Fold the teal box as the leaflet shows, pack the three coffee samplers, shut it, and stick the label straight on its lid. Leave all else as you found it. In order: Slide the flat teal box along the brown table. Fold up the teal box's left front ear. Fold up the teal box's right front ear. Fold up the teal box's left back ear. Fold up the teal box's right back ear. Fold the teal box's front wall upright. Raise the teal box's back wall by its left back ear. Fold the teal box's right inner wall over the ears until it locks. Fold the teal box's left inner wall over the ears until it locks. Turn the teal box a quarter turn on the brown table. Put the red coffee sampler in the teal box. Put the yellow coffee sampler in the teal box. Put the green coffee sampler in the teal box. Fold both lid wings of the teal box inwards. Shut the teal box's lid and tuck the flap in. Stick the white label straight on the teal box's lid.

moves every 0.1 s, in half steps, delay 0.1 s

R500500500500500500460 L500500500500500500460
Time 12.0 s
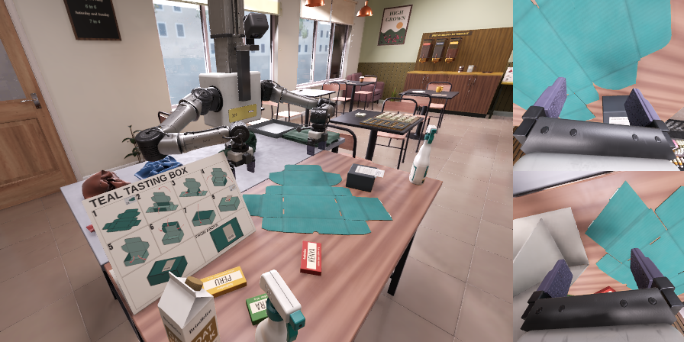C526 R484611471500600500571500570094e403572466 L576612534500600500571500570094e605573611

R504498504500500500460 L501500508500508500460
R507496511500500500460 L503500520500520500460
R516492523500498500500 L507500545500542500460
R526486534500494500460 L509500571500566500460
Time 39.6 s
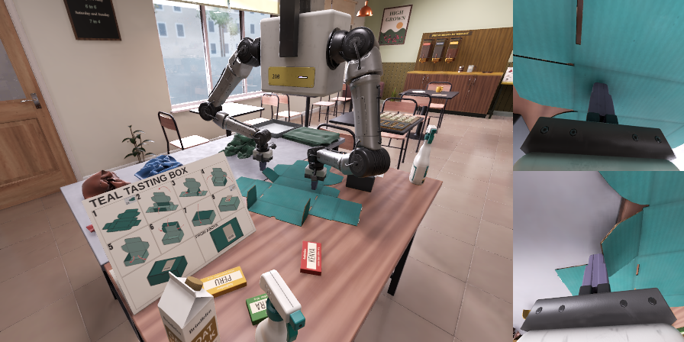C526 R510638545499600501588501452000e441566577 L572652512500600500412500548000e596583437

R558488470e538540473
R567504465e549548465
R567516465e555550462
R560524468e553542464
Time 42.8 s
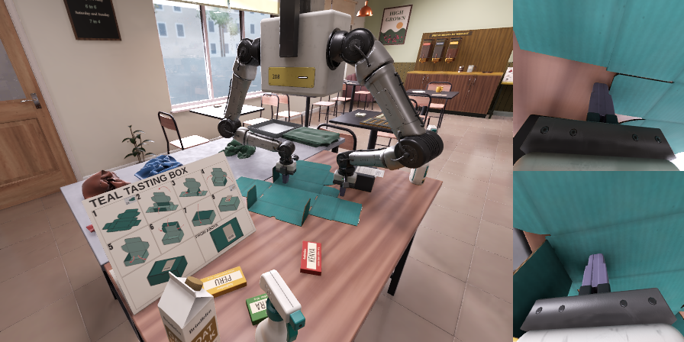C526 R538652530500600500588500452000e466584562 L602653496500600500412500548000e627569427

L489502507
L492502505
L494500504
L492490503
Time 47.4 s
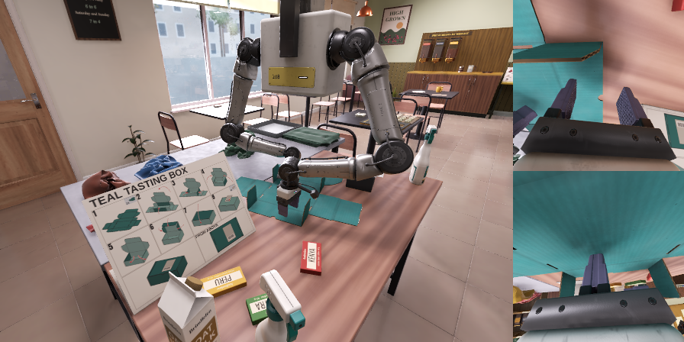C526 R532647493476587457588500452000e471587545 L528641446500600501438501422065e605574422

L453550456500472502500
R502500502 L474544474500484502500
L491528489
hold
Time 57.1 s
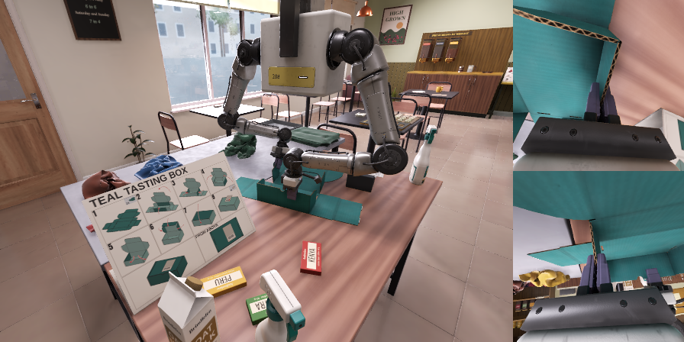C526 R527636539475584453588500453002e463577581 L537638468500600501453501412003e610579433

R479482460552502472500e455492459
R477486456554502470500e458494449
R475492454554502470500e460496441
R475498452554500470500e465498435
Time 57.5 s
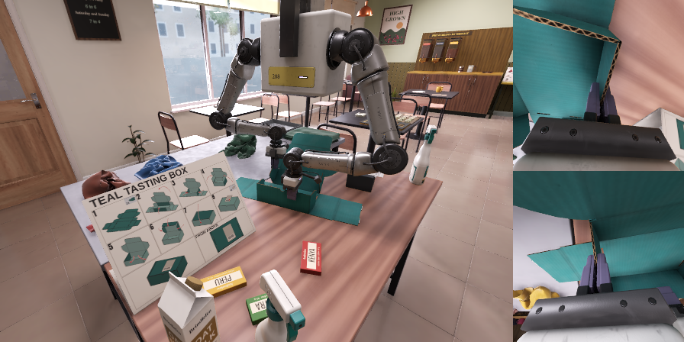C526 R523632531494599489588500453002e454576573 L537638468499600500453500412003e610579433

R475504454552502472500e471498434
R477510456550502474500
R479516458546502475500
R481518461542502477500
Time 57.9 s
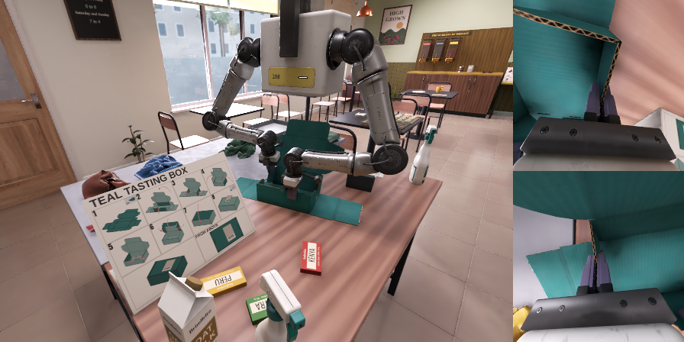C526 R518632523515595528589500453002e447575560 L537638468499600500453500412003e610579433

R482520467533502482500
R486520473527502488500
R489518479519502491500
R491516483510502495500
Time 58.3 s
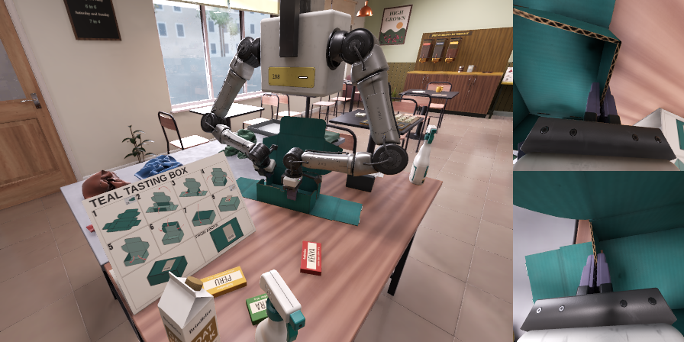C526 R515635518527581552588500453002e447576551 L537638468500600500453500412003e610579433

R495516488504502498500
R495514492
R496514494496502504500
hold
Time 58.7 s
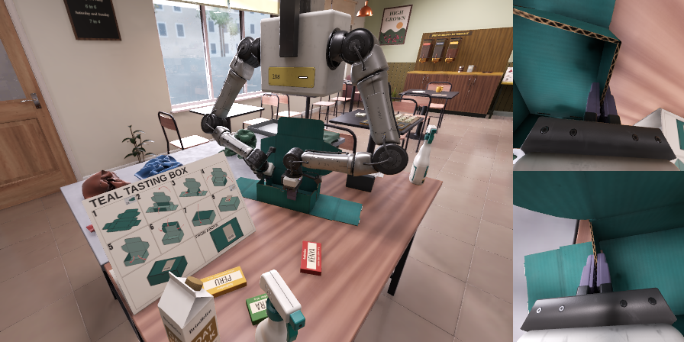C526 R515636516531576557588499453002e448576548 L537638468500600501453500412003e610579433

hold
hold
L500500500500500500500
hold
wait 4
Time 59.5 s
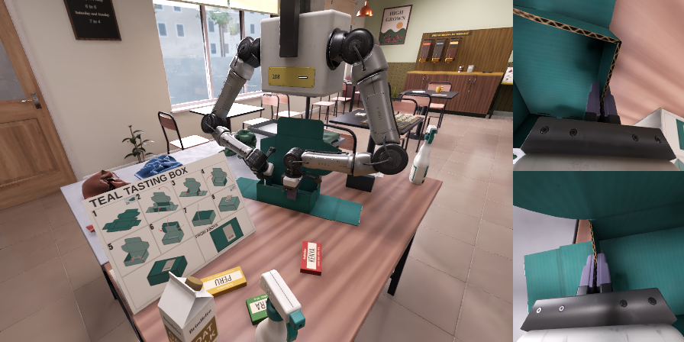C526 R515636516531576557588500453002e448577547 L537638468499600501453500412003e610579433

hold
hold
L500500500500500500521
hold
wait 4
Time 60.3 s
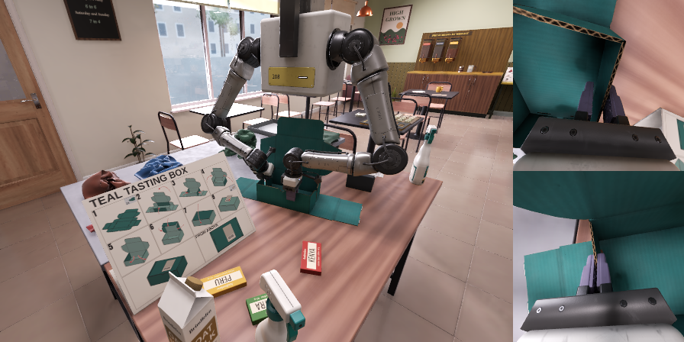C526 R515636516531576557588500453002e448577548 L537638468499600501453500412023e610579433

L502496498
L502482500500502498500
L504466500500504498500
L514446495500514500500
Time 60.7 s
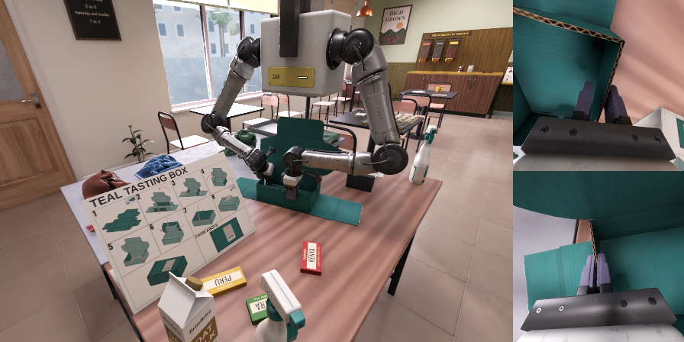C526 R515636516531576557588500453002e448577548 L537636469500600501452501412024e610579433

L535440489500528500500
L568452481500554500500
L594474475500576500500
L617492468498590502500
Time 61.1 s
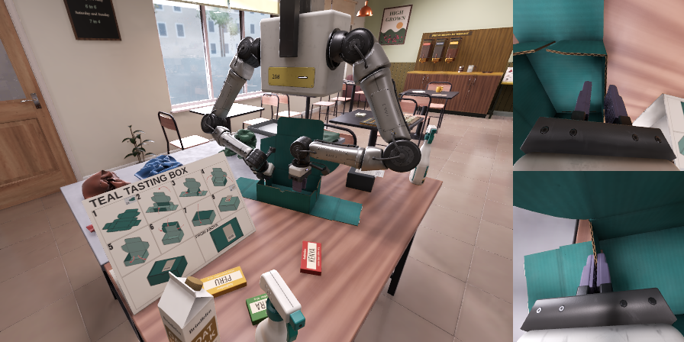C526 R515636516531576557588500453002e448577548 L546626466500600501430501428024e615574426

L623506467500592502476
L627520469502586504500
L624530471502574506500
L624540475501564510500
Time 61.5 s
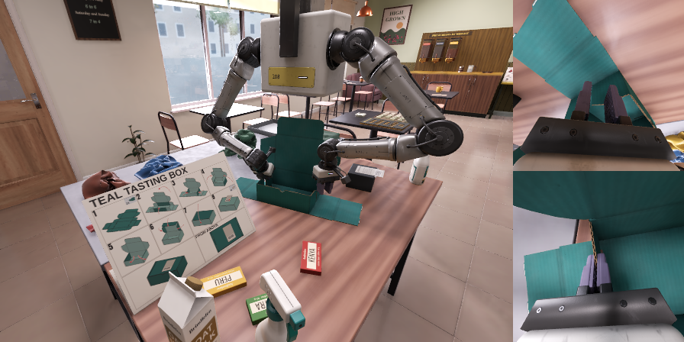C526 R515636516531576557588500453002e448577548 L571628460498600501402498482024e632556414

L622546475503556512500
R496510498494500502500 L622548475503554514500
R496510498492500499500 L618548477501552514500
R494510500490500495500 L606554482501546512500
